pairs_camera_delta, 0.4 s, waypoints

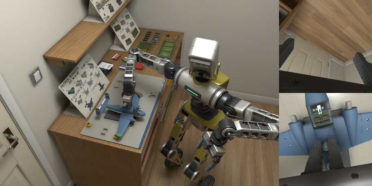R -63 87 1547, 3 74 67, -30 65 -70, 12. L 296 298 1082, -30 74 59, 18 66 -73, 110. Base. Camera 1228, -3 -74 -67

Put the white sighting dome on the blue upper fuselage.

R: position x=+0 y=+6 z=+6 rotation rx=+0.0 ry=+0.1 rz=+0.0 grip=-11 | base forward=+0 left=+0 turn_left=+0.0
